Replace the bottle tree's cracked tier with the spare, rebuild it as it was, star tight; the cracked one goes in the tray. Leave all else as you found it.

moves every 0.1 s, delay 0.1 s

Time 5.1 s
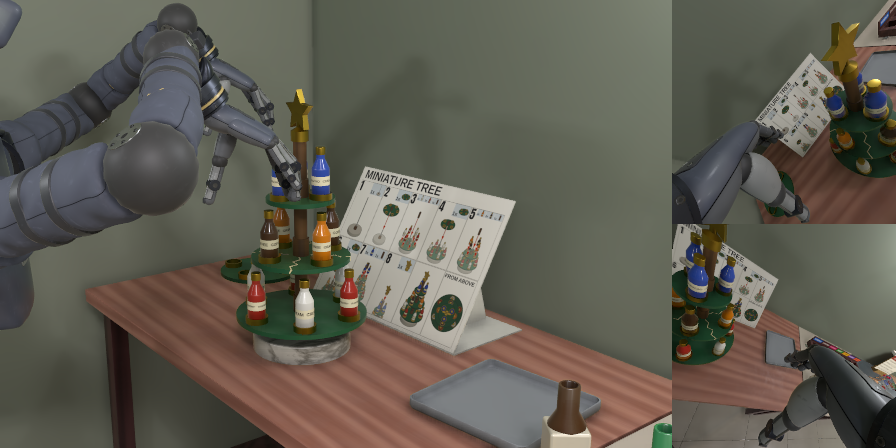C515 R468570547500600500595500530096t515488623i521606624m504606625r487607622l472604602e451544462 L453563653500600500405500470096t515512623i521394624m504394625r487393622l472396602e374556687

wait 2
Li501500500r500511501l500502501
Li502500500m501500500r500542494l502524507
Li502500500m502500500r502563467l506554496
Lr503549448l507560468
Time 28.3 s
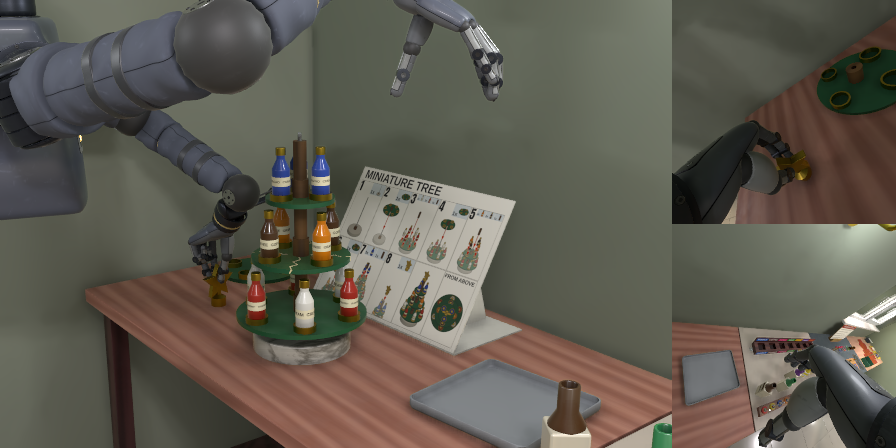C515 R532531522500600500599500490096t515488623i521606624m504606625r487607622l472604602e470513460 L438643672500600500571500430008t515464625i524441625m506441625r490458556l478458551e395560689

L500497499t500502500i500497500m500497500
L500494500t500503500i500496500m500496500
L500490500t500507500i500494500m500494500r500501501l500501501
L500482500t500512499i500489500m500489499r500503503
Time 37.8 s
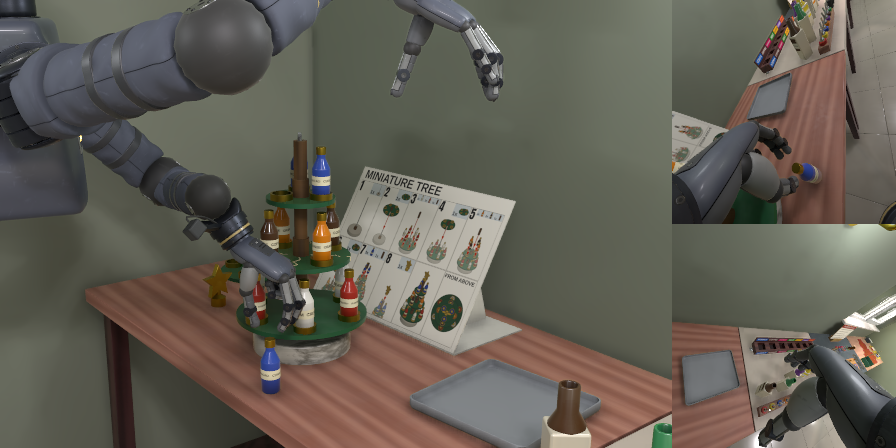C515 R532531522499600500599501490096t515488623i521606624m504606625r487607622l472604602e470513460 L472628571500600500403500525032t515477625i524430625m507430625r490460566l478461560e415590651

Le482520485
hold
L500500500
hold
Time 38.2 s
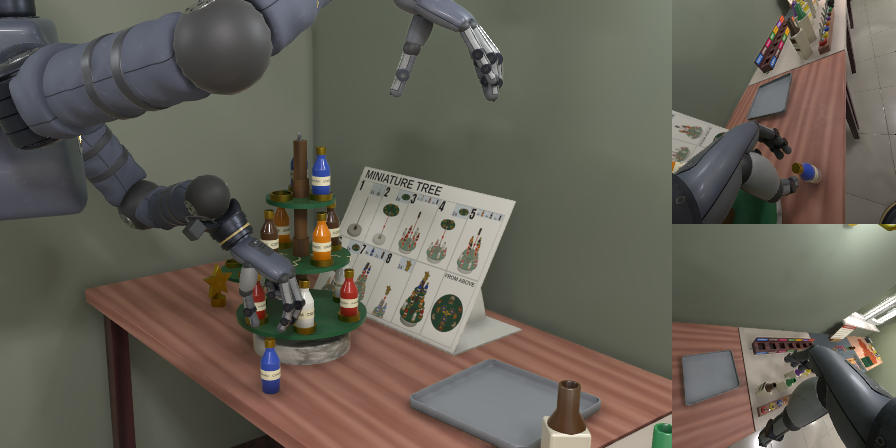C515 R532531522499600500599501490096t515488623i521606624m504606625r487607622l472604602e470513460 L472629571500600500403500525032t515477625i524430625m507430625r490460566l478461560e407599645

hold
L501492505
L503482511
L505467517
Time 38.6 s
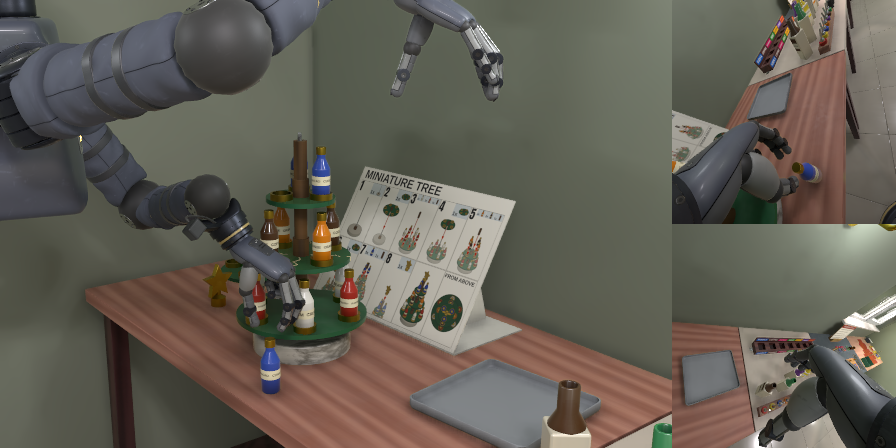C515 R532531522499600500599501490096t515488623i521606624m504606625r487607622l472604602e470513460 L472627572500600500403500525032t515477625i524430625m507430625r490460566l478461560e408598646

L507454521
L507444523
L507441523
L507440523
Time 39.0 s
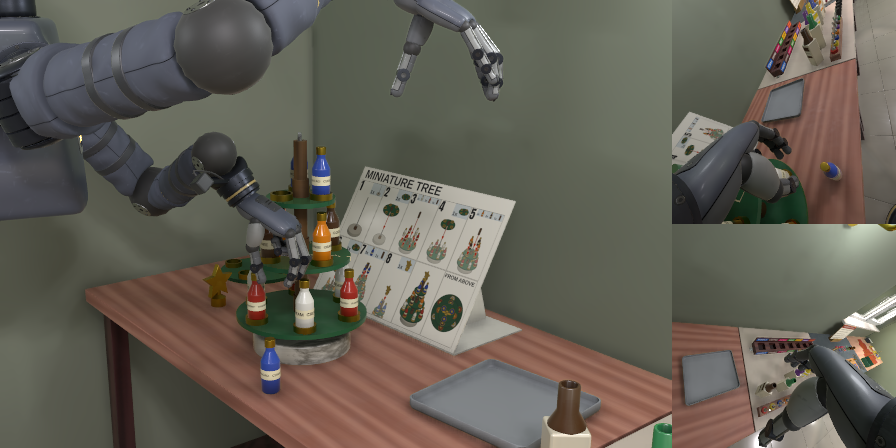C515 R532531522500600500599500490096t515488623i521606624m504606625r487607622l472604602e470513460 L474609580500600500403500525032t515477625i524430625m507430625r490460566l478461560e413592651

L507441524e523470512
L507442527
L508443530
L508445533e514457524
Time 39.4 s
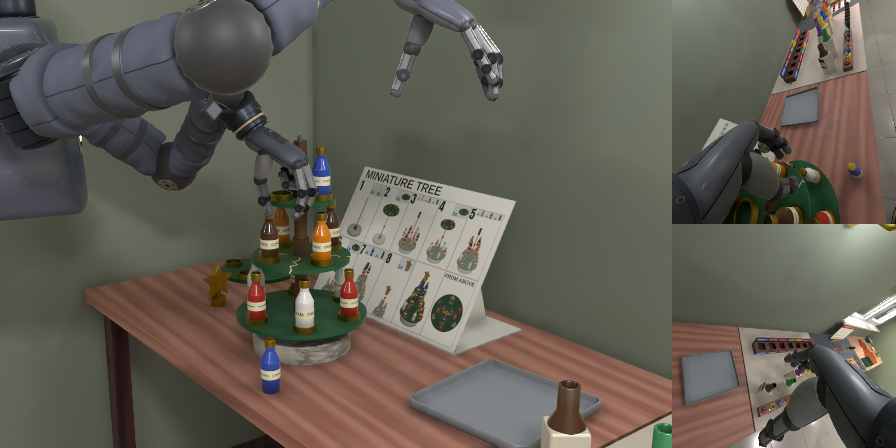C515 R532531522500600500599500490096t515488623i521606624m504606625r487607622l472604602e470513460 L478584591500600500403500525032t515477625i524430625m507430625r490460566l478461560e422580656

L508448536e507447535
L509453543e498454533
L510461548e491470526
L509479550
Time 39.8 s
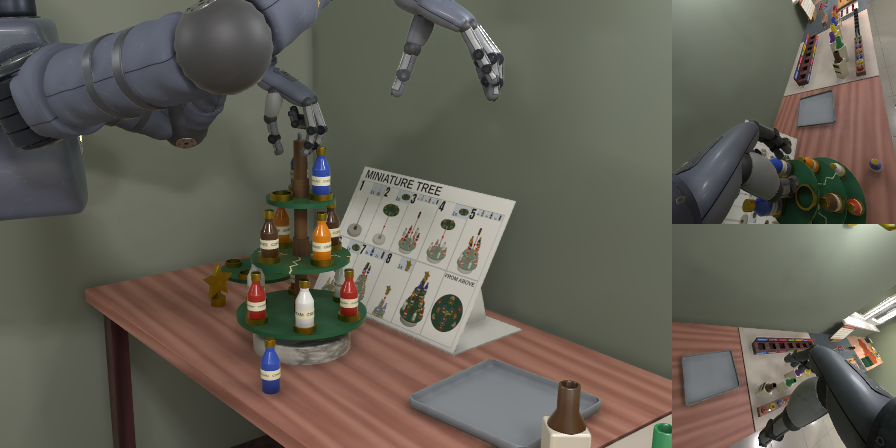C515 R532531522499600500599501490096t515488623i521606624m504606625r487607622l472604602e470513460 L481561607500600500403500525032t515477625i524430625m507430625r490460566l478461560e425561669

L506495548
L500507536
L496510521
L496507509
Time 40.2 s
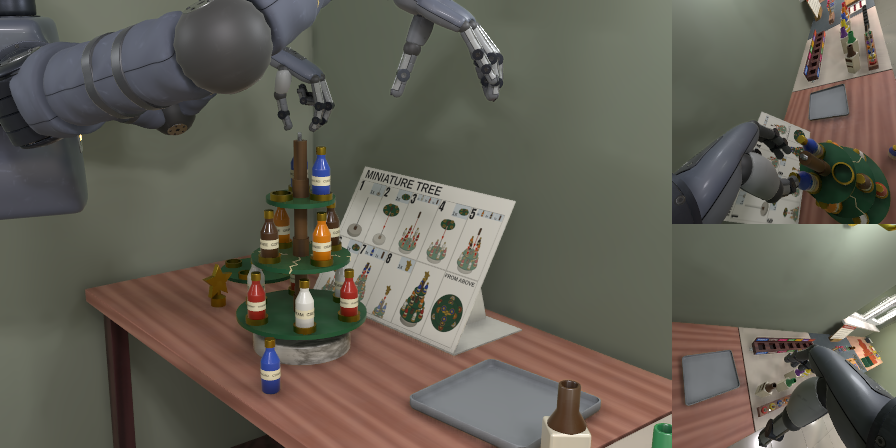C515 R532531522499600500599501490096t515488623i521606624m504606625r487607622l472604602e470513460 L484557626500600500403500525032t515477625i524430625m507430625r490460566l478461560e417558677

L498502502
hold
R500500500
L500501500t500494499i500504500m500504500
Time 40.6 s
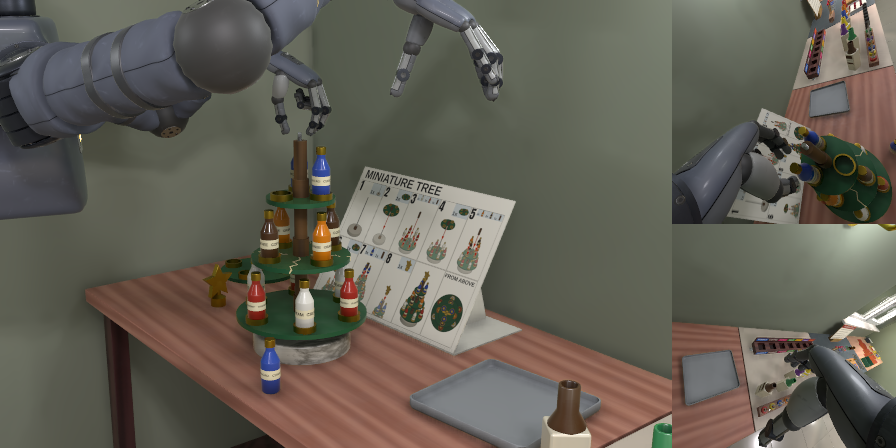C515 R532531522499600500599501490096t515488623i521606624m504606625r487607622l472604602e470513460 L483559628500600500403500526032t515477625i524430625m507430625r490460566l478461560e414560679

L501505501t500493499i500505500
L501510501i500505500m500504500
L501513500t500496500i500505500m500505500
L500513500t500497500i500505500
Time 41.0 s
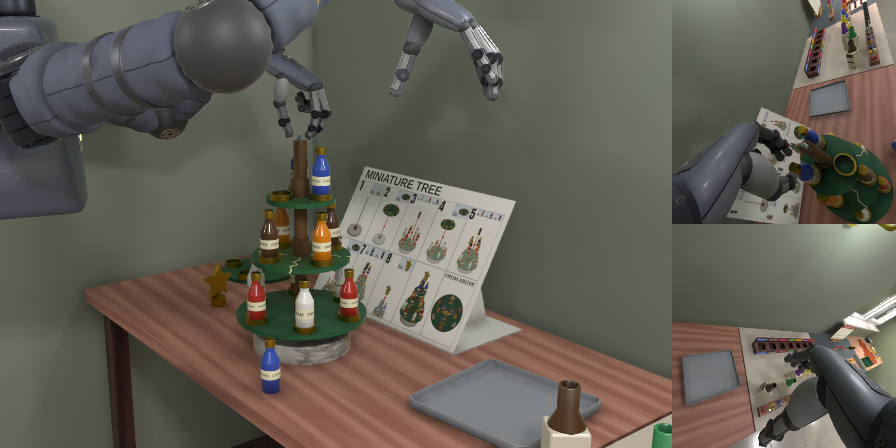C515 R532531522499600500599501490096t515488623i521606624m504606625r487607622l472604602e470513460 L483560628500600500403500525023t515472624i524434625m506433625r490460566l478461560e413561679

L500510500t500497500i500505500m500505500
L500506500t500497500i500506500m500505500
Lt500496500i500506500m500505500
Lt500501500i500501500m500505500
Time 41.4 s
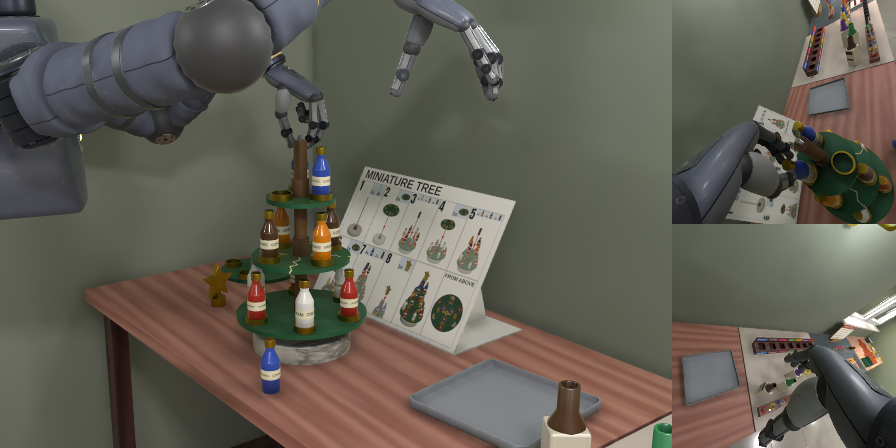C515 R532531522500600500599500490096t515488623i521606624m504606625r487607622l472604602e470513460 L483565629500600500403500525013t515468624i524441626m507440625r490460566l478461560e412563679

Lt500497499i499502499m500501499
Lt501491497i499504498m500502498r500500499l501500499
Lt501489497i499505498r500500497l501500497
Lm499503499
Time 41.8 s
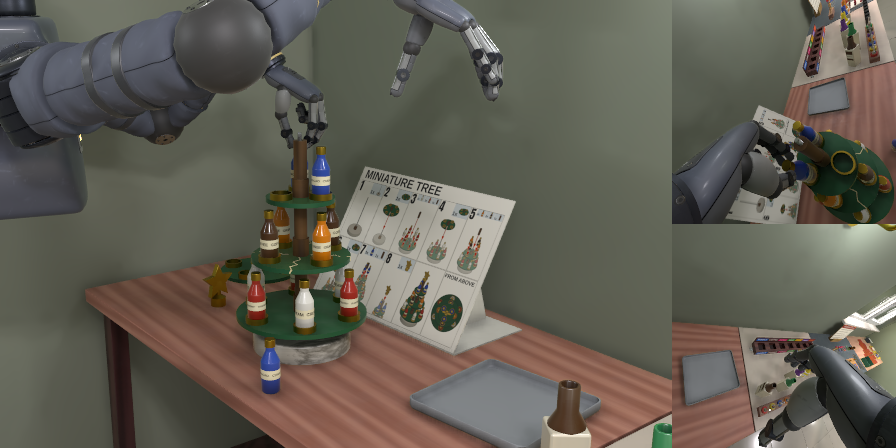C515 R532531522500600500599500490096t515488623i521606624m504606625r487607622l472604602e470513460 L483565628500600500403500525011t515468624i524442626m507442625r490460566l479461560e411563679

L500498500r500500497l501500497
L500490500m500504499r500500497
L501483502i499506498l500500498
L508485514500502500500t502490497m500504498r500500497l500500498
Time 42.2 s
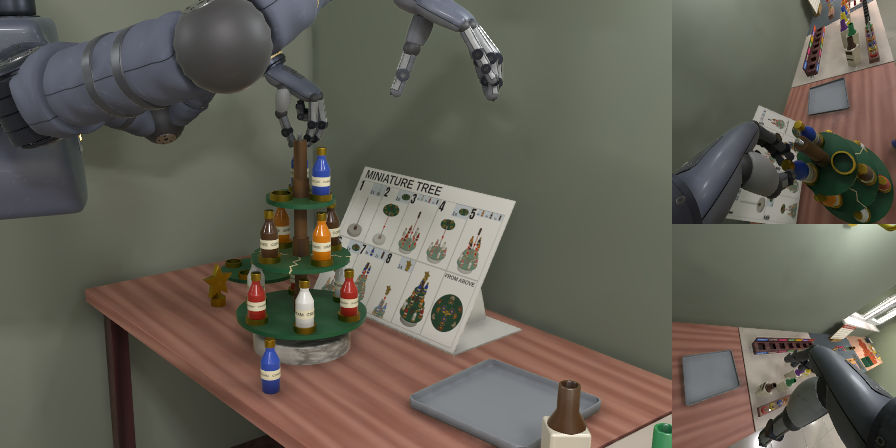C515 R532531522500600500599500490096t515488623i521606624m504606625r487607622l472604602e470513460 L483564628500600500403500525010t515467624i524442625m506442625r490460562l479461556e412562679

L514494529500504500500l500500498
L513515542500507500500t502489497i498506498m499505498r500499497l500499498
L507536547500509500500t502488497i498507498l500499498
L498551544500511500500m500505498r500499498
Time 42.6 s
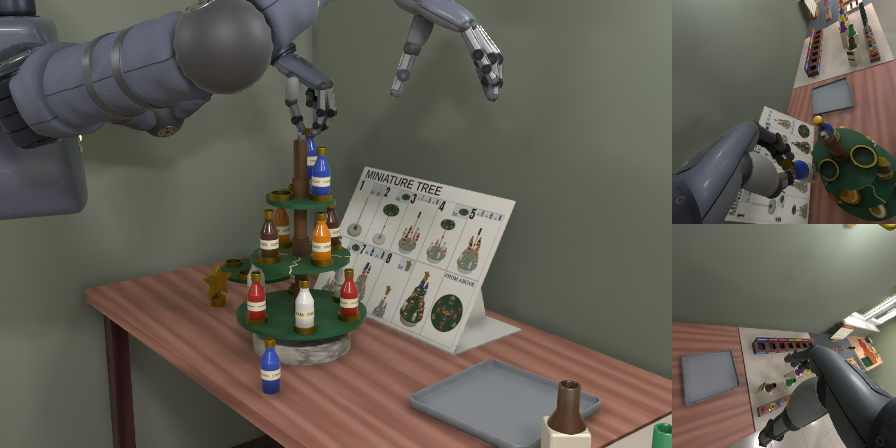C515 R532531522499600500599501490096t515488623i521606624m504606625r487607622l472604602e470513460 L487561636500600500404500530010t515467624i525443625m506442625r490460559l479461554e410561681

L492557537500513499500r500499499l500499499
L488561530500513499500l500499499
L487563526500513500500
L487565523500514500500t501488496r499499499l500499499
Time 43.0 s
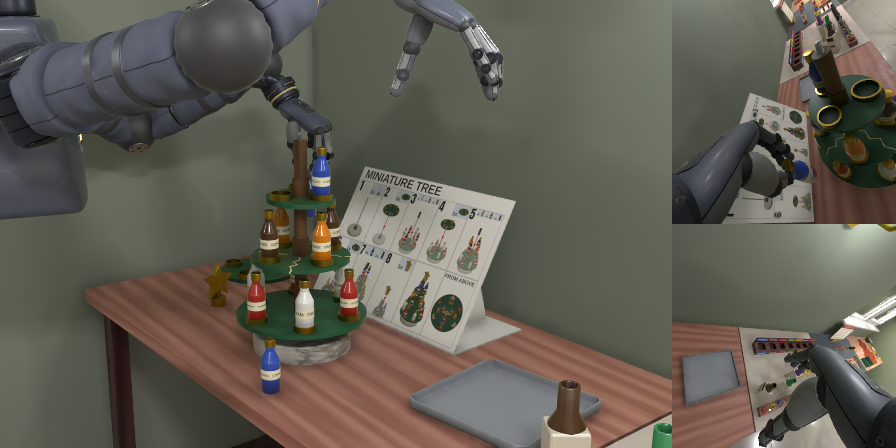C515 R532530522499600500599500490096t515488623i521606624m504606625r487607622l472604602e470513460 L485586656500600500412500548009t515467624i524442626m506442625r490459557l478459552e395569685

L489565522500513499500
L492565521500512500500
L495564519501511500500
L498556514501508500500
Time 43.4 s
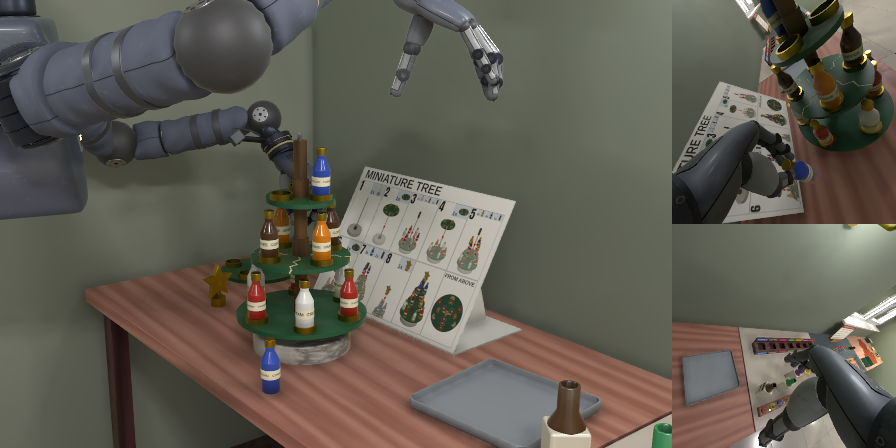C515 R532531522500600500599500490096t515488623i521606624m504606625r487607622l472604602e470513460 L481615666500600499423500563009t515467624i524442626m506442625r490458556l478458551e386576683

L500544510501505499500
L501529505501503499500
L500517502
L500507500500500500500
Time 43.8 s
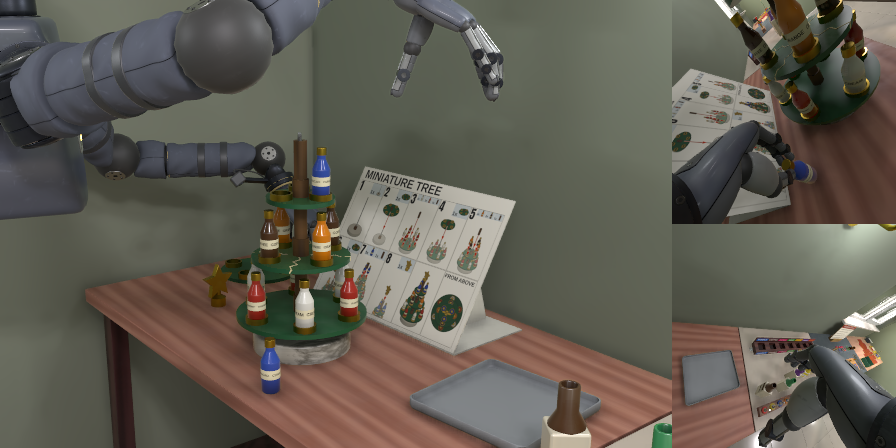C515 R532531522499600500599501490096t515488623i521606624m504606625r487607622l472604602e470513460 L480635670500600500429500570009t515467624i524442626m506442625r490458556l478458551e388582679

hold
hold
hold
Lt501491497i499505498m500504498r500499500
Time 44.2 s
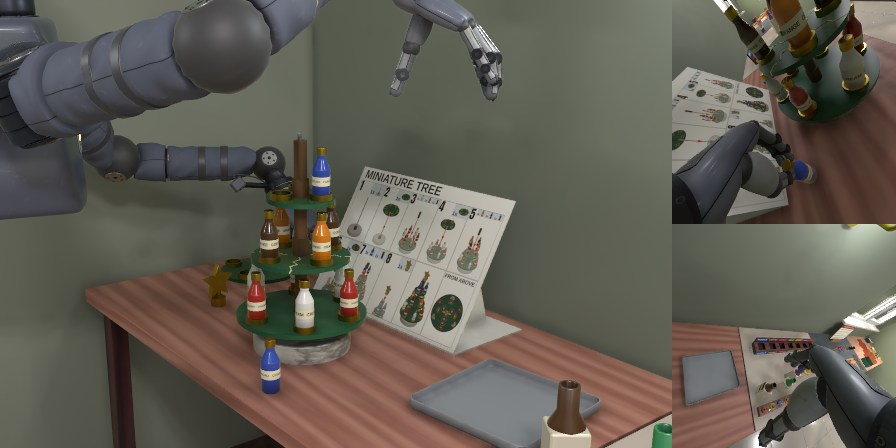C515 R532530522500600500599500490096t515488623i521606624m504606625r487607622l472604602e470513460 L480636670500600500429500570009t515467624i524443626m506442625r490458556l478458551e388582678

L500500500t500497499i500502499m500501499
L500499500t500501500i500499500m500499500r500501500
L500497500t500502500i500497500m500498500r500501500
L500490500t500503500i500496500m500497500
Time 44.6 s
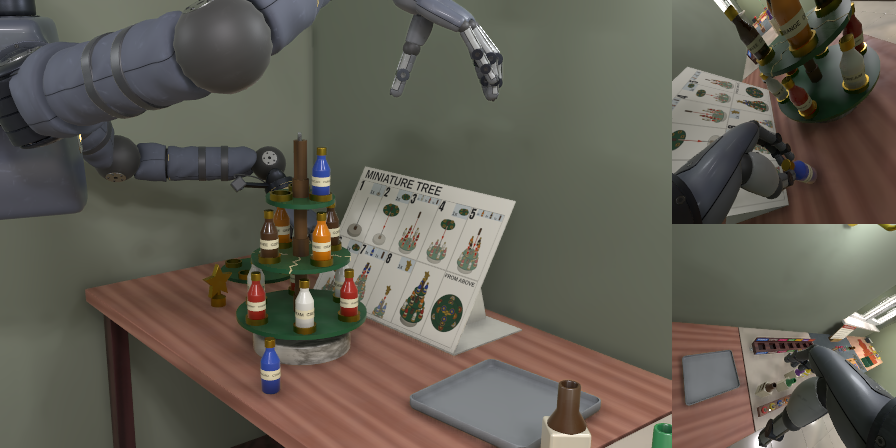C515 R532531522500600500599500490096t515488623i521606624m504606625r487607622l472604602e470513460 L481636670500600500429500570011t514468624i525442625m506442625r490457556l478458551e388582678

L501480498500501500500t500504500i500496500m500496500
L507467489500503500500t500508500i500489500m500490500r500500503l501502503
L514456479500505500500t501506500i499491500r500501503l500501503
L520449473500507500500r500501507l501502506
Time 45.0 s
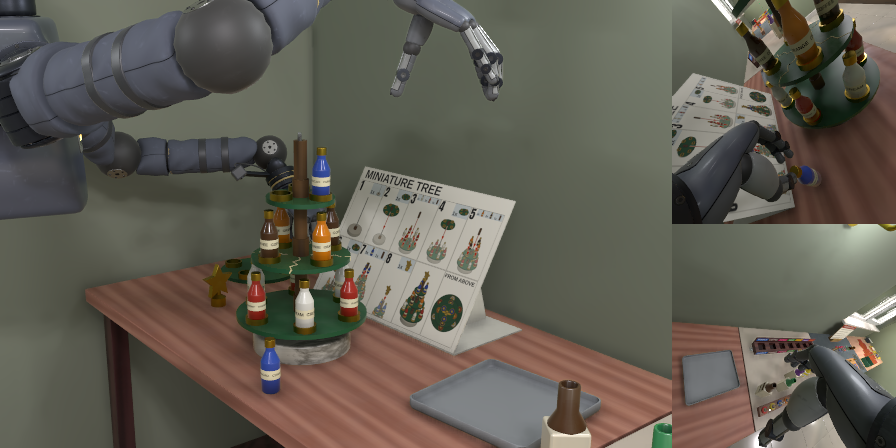C515 R532530522500600500599500490096t515488623i521606624m504606625r487607622l472604602e470513460 L482628669500600500430500571023t514473624i524435626m506435625r490458557l478459551e389580680

L522446471500509500500l500501504
L521445470500510500500r500500504l500500503
L519445469500511500500r500500502l500500502
L517445468500512501500r500500502
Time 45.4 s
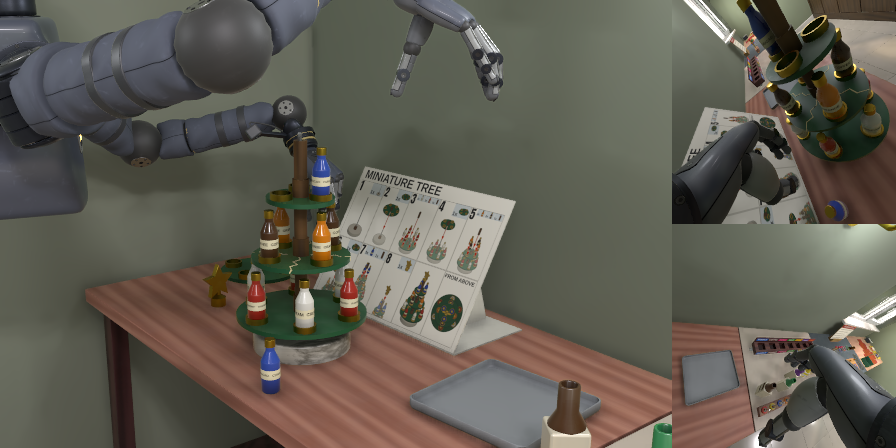C515 R532531522499600500599500490096t515488623i521606624m504606625r487607622l472604602e470513460 L491605656500600500439500580032t515477624i524429626m506430625r490460564l478460557e402574679

L516445467500512501500
L514445466499512500500r500500501l501500501
L512447464499512500500
L507449460500511500500e531472485
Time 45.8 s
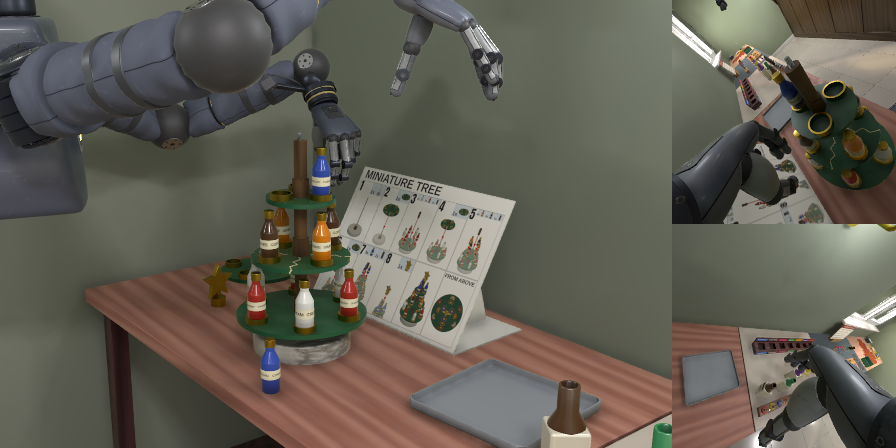C515 R532531522500600500599500490096t515488623i521606624m504606625r487607622l472604602e470513460 L497582642500600500454500589032t515477624i524429626m506430625r490460565l478460559e418564674

L503452457500510500500
L495461455500509500500
L487472455500507500500
L484487467500505500500
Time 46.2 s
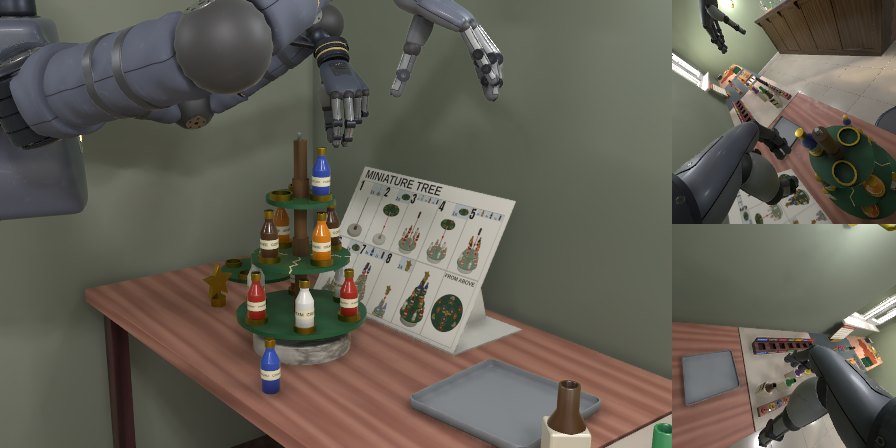C515 R532531522499600500599501490096t515488623i521606624m504606625r487607622l472604602e470513460 L499562624500600500469500595032t515477624i524429626m506430625r490460566l479460559e430553667

L484498481
L490503492499501500500
hold
hold
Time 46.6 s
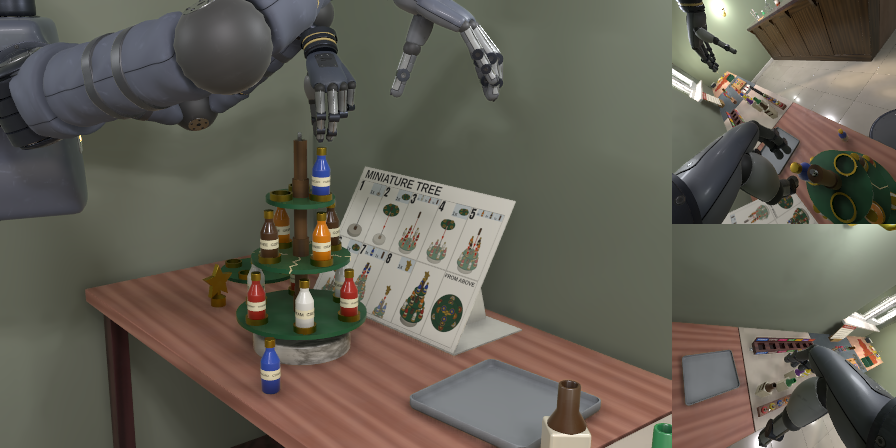C515 R532531522499600500599501490096t515488623i521606624m504606625r487607622l472604602e470513460 L493559614500600500473499596032t515477624i524429626m506430625r490460566l479460559e431554665

hold
hold
hold
L500505500t500496501i500506500m500504501
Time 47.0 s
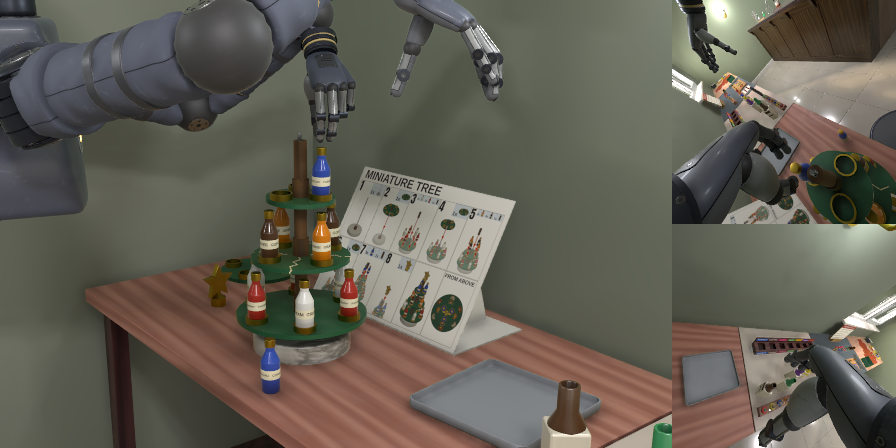C515 R532531522499600500599501490096t515488623i521606624m504606625r487607622l472604602e470513460 L493559614500600500473500596032t515477624i524429626m506430625r490460566l479460559e431554665

L501510499
L501514499t500495500i500506500m500505500
L501513500t500494500i500506500m500506500
L500509500t500494500i500506500m500506500
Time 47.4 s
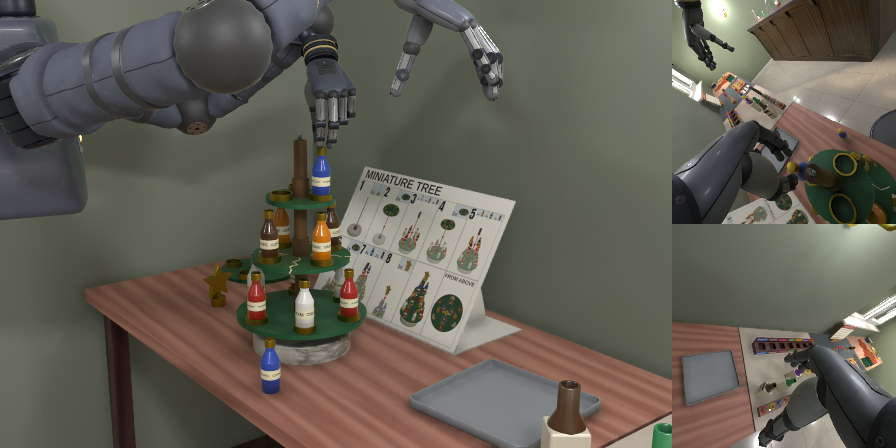C515 R532531522500600500599500490096t515488623i521606624m504606625r487607622l472604602e470513460 L493562614500600500473500596023t515473625i524435626m506434626r490460566l479460559e430557665

L500505500t500495500i500506500m500505500
Lt500494500i500506500m500506500
Lt500499500i500501500m500506500
Lt500496499i500503499m500501499
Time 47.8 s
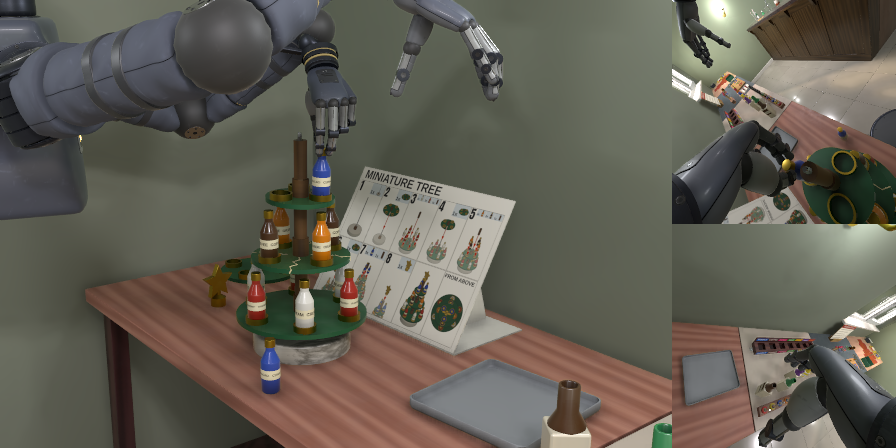C515 R532531522499600500599501490096t515488623i521606624m504606625r487607622l472604602e470513460 L493565614500600500473500596012t515468625i524441626m506440626r490460566l479460559e429558665

Lt501491497i499505498m500502498r500500499l500500499
Lt501487496i499506498m500503497r500500497l500500497
Lt501489497m499505498
L499499500r500500497l501499498
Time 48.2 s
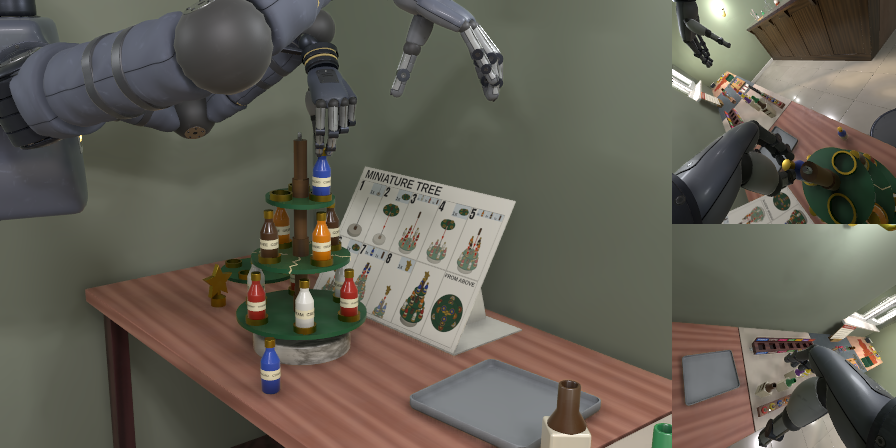C515 R532531522499600500599501490096t515488623i521606624m504606625r487607622l472604602e470513460 L493565614500600500473500596010t515467625i524442626m507441626r490460565l479460558e429558665

L499490500r500500497l501499498
L501481503500499500500m500504498l501499498
L507478516500493500500r500500497l500500498
L511481533500485500500
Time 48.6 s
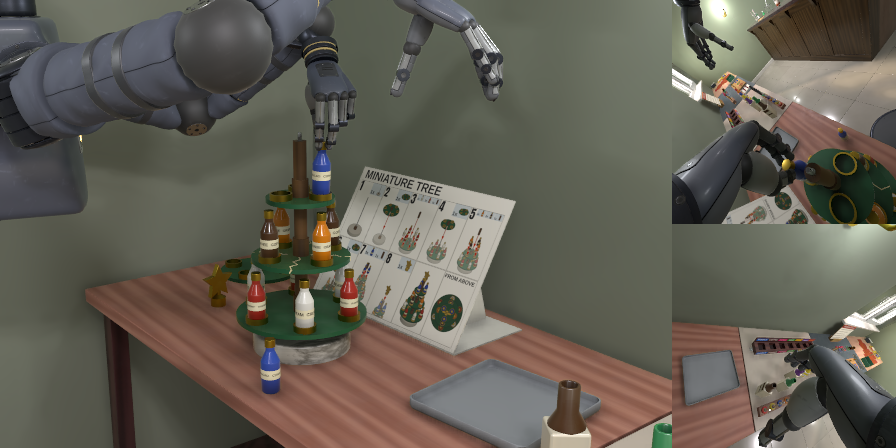C515 R532531522499600500599501490096t515488623i521606624m504606625r487607622l472604602e470513460 L493561614500600500473500596009t515466625i524442626m506442625r490460561l479459555e430556665

L510493548500478500500t502489497i498507498r500499497l500500498
L504508554500473500500t502487496i498508497m500505498l500499498
L493523548500470500500t502486496m500506498r500499498l500499498
L483532537500469500500r500499498
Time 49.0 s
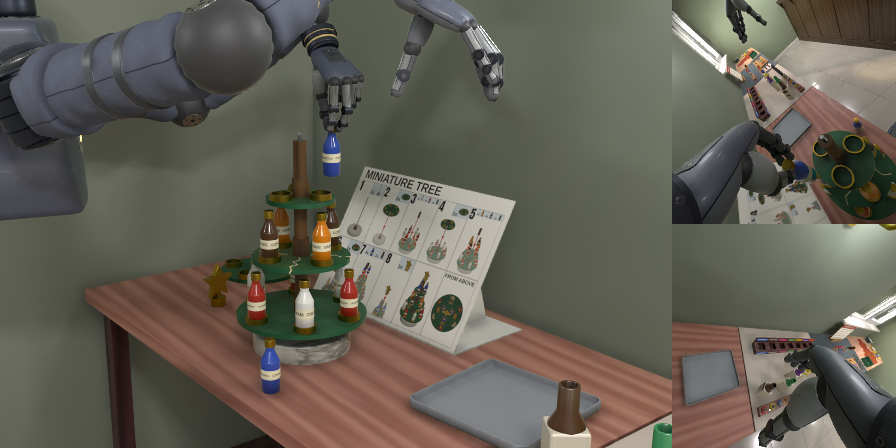C515 R532531522499600500599501490096t515488623i521606624m504606625r487607622l472604602e470513460 L497557629500600500450500587009t515466625i524442626m506442625r490459558l478459553e424554672

L476536526500469500500
L473536517500469500500r499499499
L473536511501469500500
L473536508501469500500
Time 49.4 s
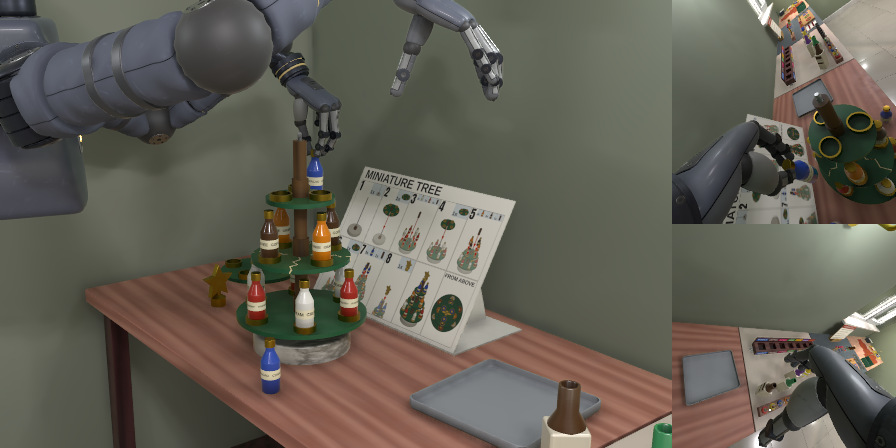C515 R532531522499600500599501490096t515488623i521606624m504606625r487607622l472604602e470513460 L488573645500600499414500550009t515466625i524442626m506442625r490458556l478458551e405565683

L472536506500469500500
L471536504500469500500
L471536503500469501500
L471536502500468501500
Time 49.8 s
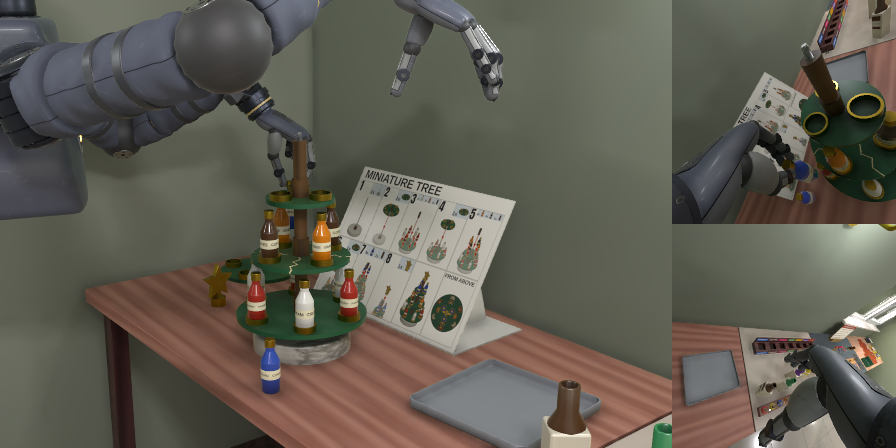C515 R532531522499600500599501490096t515488623i521606624m504606625r487607622l472604602e470513460 L476589648500600500400500507009t515466625i524442626m506442625r489458556l478458551e387572686

L470537500500468500500
L469538499500469500500e478518491
L468540499500469500500e480519488
L467543498500469501500e481522484
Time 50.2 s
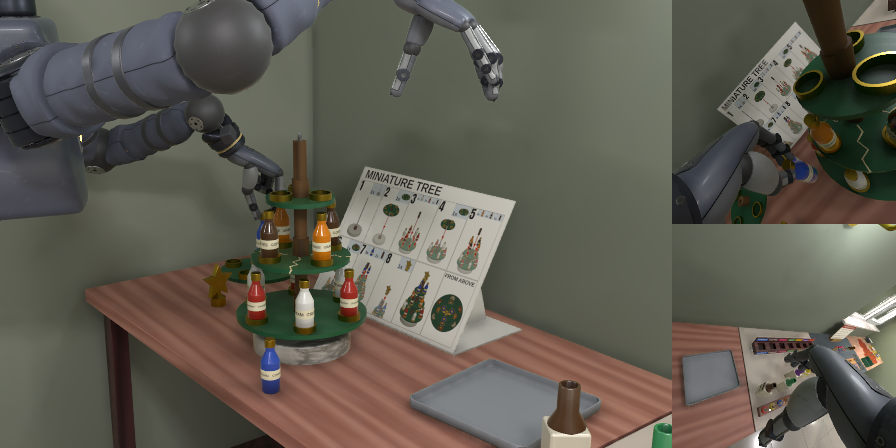C515 R532531522499600500599501490096t515488623i521606624m504606625r487607622l472604602e470513460 L463605648500600500408500461009t515466625i524442626m506442625r489458556l478458551e376580683

L466546496500471501500e479524481
L467546496500473500500e478523480
L474541497501479500500e482518483
L482534498501486501500
